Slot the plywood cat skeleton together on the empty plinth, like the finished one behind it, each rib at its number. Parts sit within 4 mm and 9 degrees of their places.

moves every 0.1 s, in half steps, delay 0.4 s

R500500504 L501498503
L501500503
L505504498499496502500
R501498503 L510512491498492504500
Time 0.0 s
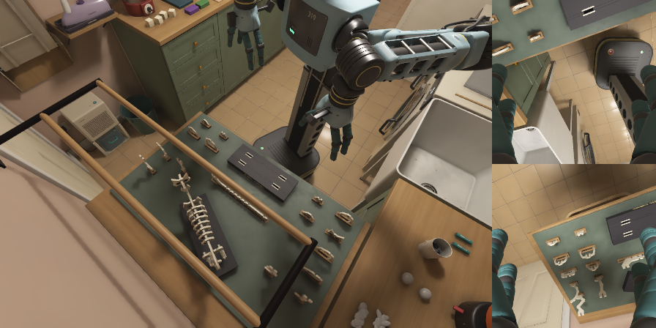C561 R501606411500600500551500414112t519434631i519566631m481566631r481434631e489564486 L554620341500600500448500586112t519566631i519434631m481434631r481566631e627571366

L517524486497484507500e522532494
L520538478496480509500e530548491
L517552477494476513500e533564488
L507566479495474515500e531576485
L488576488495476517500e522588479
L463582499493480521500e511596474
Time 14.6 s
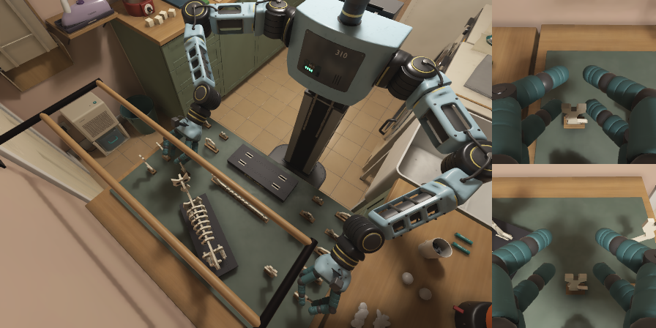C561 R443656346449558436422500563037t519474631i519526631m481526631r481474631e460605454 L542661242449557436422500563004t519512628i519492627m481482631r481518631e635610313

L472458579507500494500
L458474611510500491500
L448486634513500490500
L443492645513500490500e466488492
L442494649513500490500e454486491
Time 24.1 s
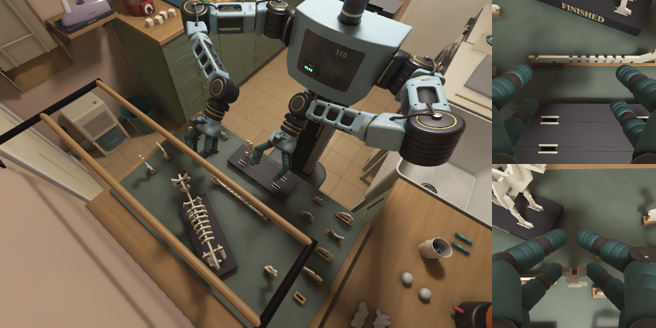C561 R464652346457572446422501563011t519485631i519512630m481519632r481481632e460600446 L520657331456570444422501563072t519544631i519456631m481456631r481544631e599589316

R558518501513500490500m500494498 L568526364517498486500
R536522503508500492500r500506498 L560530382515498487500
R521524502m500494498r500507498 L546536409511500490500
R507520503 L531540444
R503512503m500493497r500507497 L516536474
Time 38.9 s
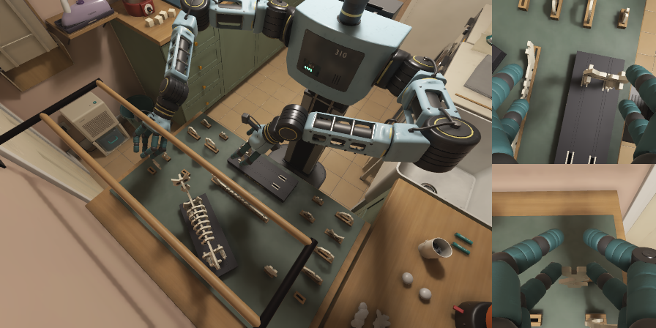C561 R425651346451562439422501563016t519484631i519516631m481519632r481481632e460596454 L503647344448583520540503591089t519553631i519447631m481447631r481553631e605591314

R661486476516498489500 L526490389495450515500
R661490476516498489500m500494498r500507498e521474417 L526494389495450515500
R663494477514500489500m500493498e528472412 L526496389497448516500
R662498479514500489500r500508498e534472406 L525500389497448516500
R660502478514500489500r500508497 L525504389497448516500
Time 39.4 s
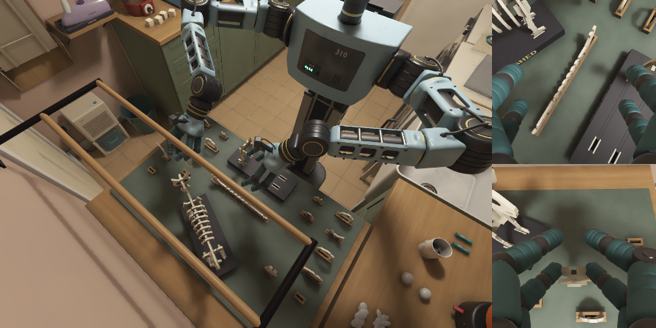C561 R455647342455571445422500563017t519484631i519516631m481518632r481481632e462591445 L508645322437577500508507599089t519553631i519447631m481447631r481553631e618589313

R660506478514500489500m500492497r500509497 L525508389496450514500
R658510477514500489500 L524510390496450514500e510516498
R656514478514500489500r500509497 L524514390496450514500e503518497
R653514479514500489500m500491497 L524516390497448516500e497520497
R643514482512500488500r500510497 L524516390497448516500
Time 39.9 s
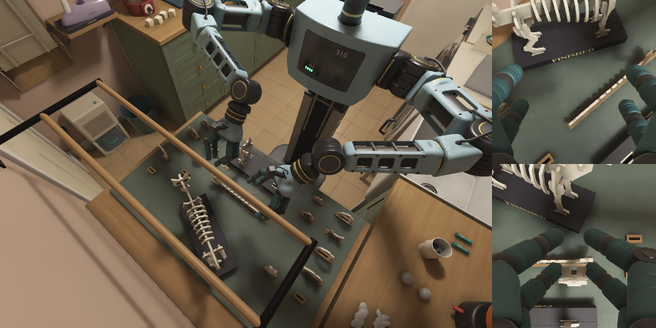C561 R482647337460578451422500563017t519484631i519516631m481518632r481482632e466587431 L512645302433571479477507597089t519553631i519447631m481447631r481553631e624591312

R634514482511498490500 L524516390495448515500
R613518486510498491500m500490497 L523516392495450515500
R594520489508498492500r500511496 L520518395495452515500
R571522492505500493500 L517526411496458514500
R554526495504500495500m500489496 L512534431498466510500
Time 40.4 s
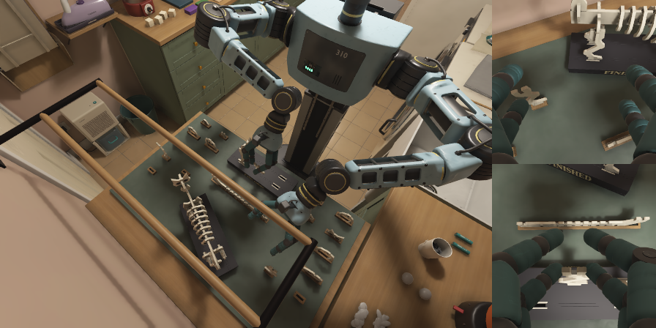C561 R514650332466585459423500563017t519484631i519516631m481518632r481482632e480587408 L517648278438564454443504582089t519553631i519447631m481447631r481553631e625595312

R533528499502500496500r500511496 L507538459498478506500
R517526501 L504536480
R507518503m500488496r500512496
L499512502
R500504504
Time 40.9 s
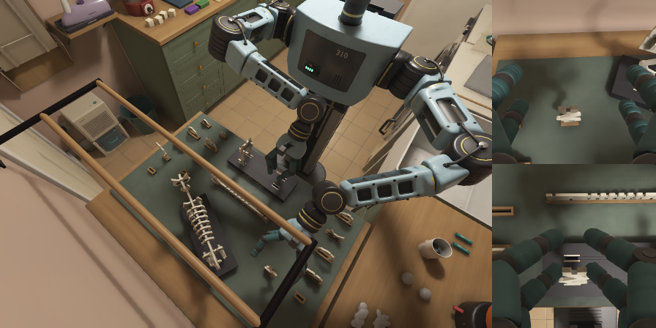C561 R528654330469588463422499563017t519484631i519516631m481518631r481482631e489590400 L520653260448558438423500564089t519553631i519447631m481447631r481553631e621601311

Rm500487496
Rr500513496
Rm500487495
hold
Rm500486495r500514495
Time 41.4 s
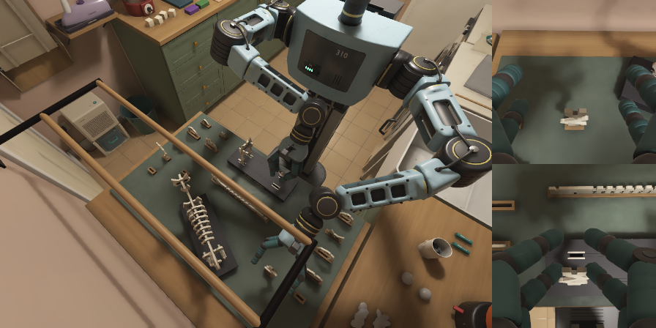C561 R529657330470588463422500563017t519484631i519516631m481518631r481482631e490591399 L520656259449558436422500563089t519553631i519447631m481447631r481553631e620603311

R498498504 L500496504
R496500505 L498496506
Rm500486495r500515495
hold
Rr500515494
Rm500485495
Rr500516494 L500498504
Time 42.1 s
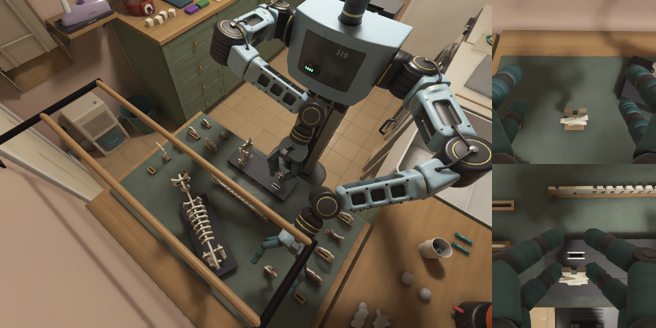C561 R529657330470588463422500563017t519484631i519516631m481518631r481482632e489591399 L520656259449558436422500563089t519553631i519447631m481447631r481553631e620603311

hold
Rm500484494
R496502500503500499500r500516494
R494506499503500497500
R492508499m500483494r500517494
R494506498
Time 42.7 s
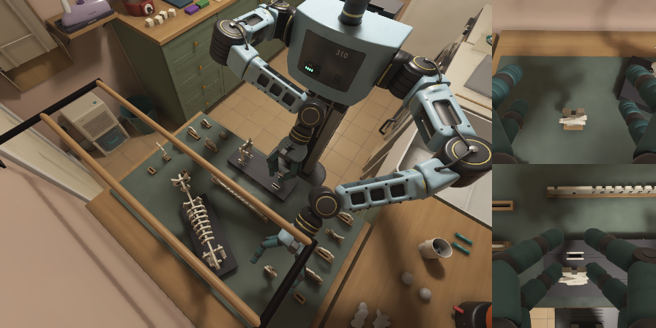C561 R529657330470588463422500563017t519484631i519516631m481518631r481482631e489591400 L520656260449558436422500563089t519553631i519447631m481447631r481553631e620603311

R494504498500500500500
R499500502496500505500m500483493r500517493
R506496511487500510500m500482493
R513494521480500515500r500518493
R520492528473500521500
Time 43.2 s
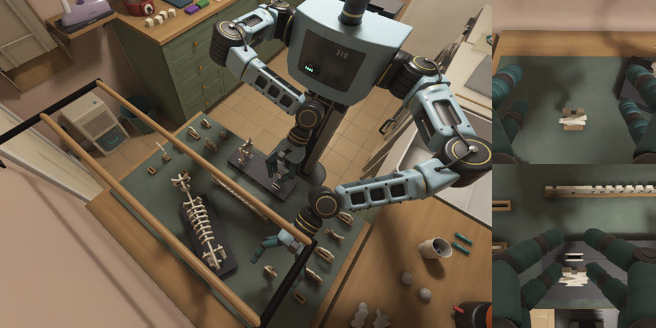C561 R528659329471589464422500563017t519484631i519516631m481518631r481482631e489592399 L520656260449558436422500563089t519553631i519447631m481447631r481553631e620603311

R523492532470500524500
R528492536466500527500
R529492539464500528500m500481493
R530494541463500530500
R527496538466500527500m500481492r500519492
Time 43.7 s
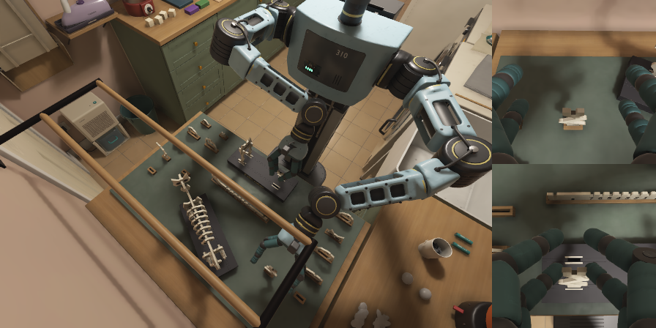C561 R530658332462580454422500563017t519484631i519516631m481518631r481482631e491590399 L520656260449558436422500563089t519553631i519447631m481447631r481553631e620603311

R519496526477500518500
R511498516m500480492
hold
hold
Rr500520492
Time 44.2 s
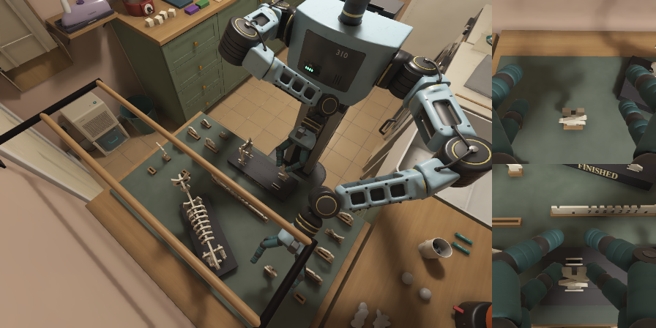C561 R535656338450560438422500563017t519484631i519516631m481518631r481482631e498588395 L520656260449558436422500563089t519553631i519447631m481447631r481553631e620603311

hold
R501500503 Lt500491500i500509500m500510500r500490500
R501504503m500479491 Lt500488500i500511500m500512500r500488500
R500510504 Lt500488500i500511500m500512500r500488500
R500514504r500521491 Lt500488500i500511500m500512500r500488500
R500516504 L499502502t500488500i500511500m500512500r500488500
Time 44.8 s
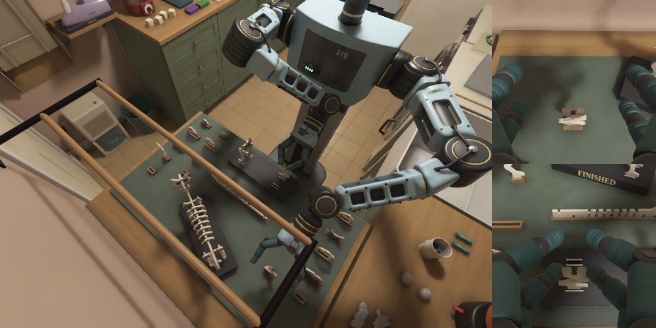C561 R535656339449558437422500563017t519484631i519516631m481518631r481482631e500588394 L520656260449558436422500563089t519553631i519448631m481447631r481553631e620603311

R501514503m500478491 L501514503t500488500i500512500m500512500r500488500
R501512503 L501524503t500495500i500511500m500505500r500495500
L501528503t500496500i500505500m500505500r500495500
L501524503i500502499
Rm500478490 L501516503t500494499i500506499m500508499r500492499
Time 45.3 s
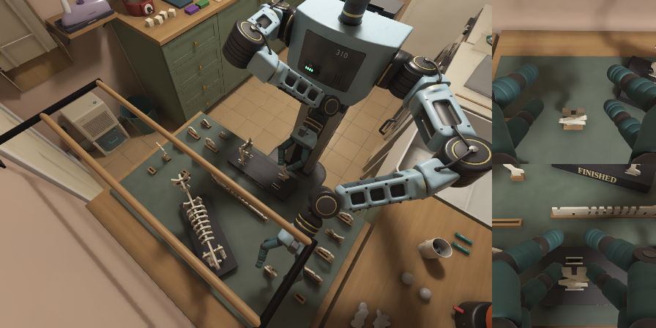C561 R535658339449558437422500563017t519484631i519516631m481518631r481482631e500589393 L520656260449558436422500563052t519533631i519465631m481466631r481534631e620603311

Rr500522490 Lt500499500i500503500m500502500r500498500
Rm500477490 Li500501500
Lm500499500r500501500
hold
Rr500523490
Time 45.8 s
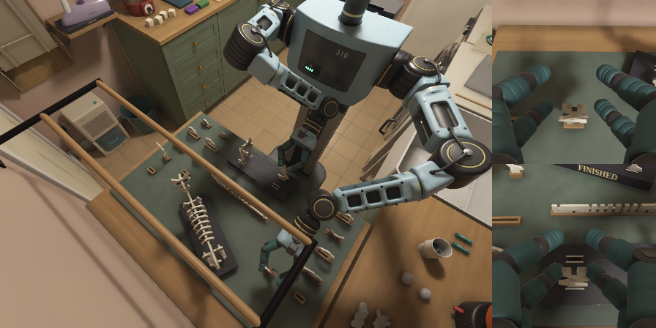C561 R536660339449558437422500563017t519484631i519516631m481518631r481482631e500590393 L520661259449558436422500563037t519526631i519473631m481473631r481527631e619605311

Rt500490500i500510500m500487492r500513492 Lt500495500i500505500m500505500r500495500
Rt500478500i500522500m500500496r500499496 L498500504m500510500
Rt500475500i500525500m500510498r500490498 Lt500495500i500505500m500505500r500495500
Rm500515500r500485500 Lt500495500i500505500m500505500r500495500
Rm500518501r500482501 Lt500495500i500505500m500503500r500495500
R498496504m500517502r500483502 Lt500499500i500501500m500502500r500498500
R498490504m500512502 Lt500497498i500505498m500507498r500494498
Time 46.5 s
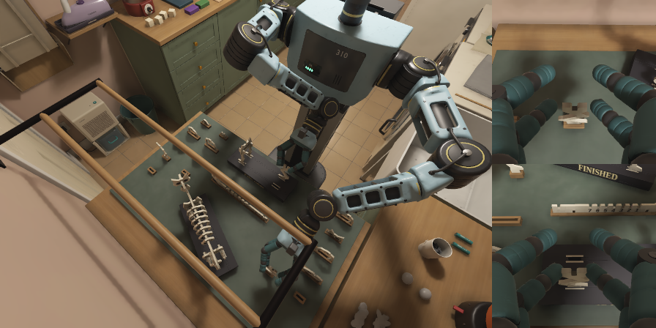C561 R536660339449558437422500563045t519469631i519529632m481519629r481481629e500590393 L520661259449558436422500563028t519522631i519478631m481479631r481522631e619605311

R498474504m500508501r500493501 Lt500494497i500510496m500513495r500488495
R494454504i500501500 L501494503t500491497i500514495m500516494r500484494
R483432510501500498500 L501478503t500494498m500516494
R459424519503500497500 L500460504i500505498
R421436531507500494500r500499500 L500438511501500498500t500507503i500490504m500501500r500498500e504464502
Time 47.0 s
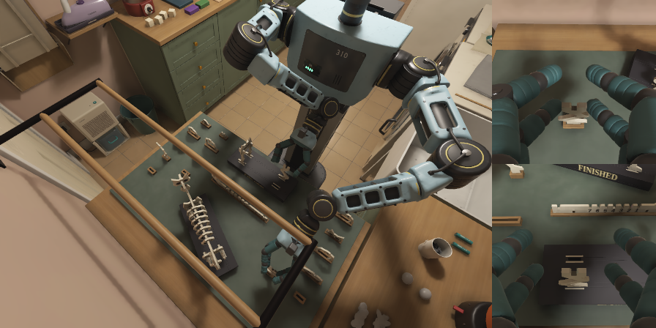C561 R536659339449558437422500563070t519456631i519543631m481541631r481459631e500589393 L520661259449558436422500563017t519516630i519484630m481482631r481519631e619605311

R388456541509500493500e398458593 L500430530504500495500i500489505r500498501
R367474549511500490500e390468613 L501442568510500491500m500502500r500497500
R357482553513500490500 L502462606517500486500r500495500
R356488555513502490500 L503482632521500483500
R356494555513502490500 L504494646524500480500m500504499r500495499
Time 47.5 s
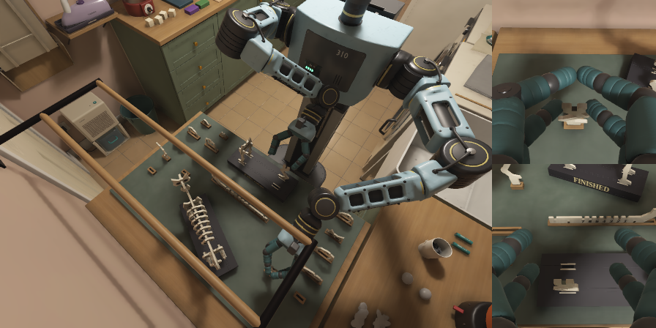C561 R529648341450561438422500563071t519456631i519543631m481543631r481457631e489582403 L520656260449558437422500563007t519513630i519490628m481482631r481519631e620601311

R357502553513502490500 L504500650524500480500m500505499r500495499
R357510553514500489500 L504504652524500480500m500506499r500494498
R357518553514500489500e452530645 L503504649524500480500
R359526554513500490500e468530634 L503504643524500480500m500507499
R361534553513502490500 L504504635524500480500m500507498r500494498
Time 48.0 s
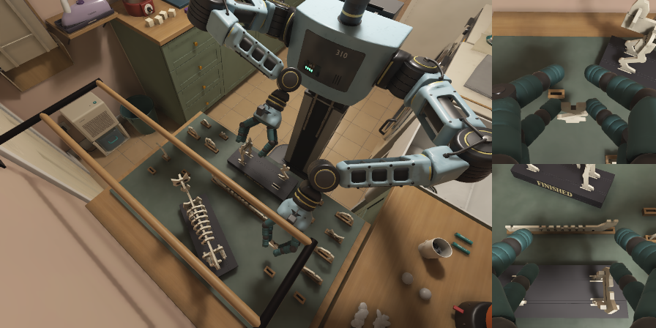C561 R502645351455569443422500563071t519456631i519543631m481543631r481457631e469579429 L521650280454569443422500563017t519517631i519484631m481481632r481519632e620595312

R364540552513502490500 L504506622521500483500m500508498r500493498
R366548548513502490500e491556592 L504510600517500486500e458486506
R367556549513500490500e494558578 L504516580514500489500m500508497r500492497e463496506
R368560547512500492500e498556565 L503522558510500491500m500509497e470498504
R369562550512500492500e501548548 L503524543509500495500
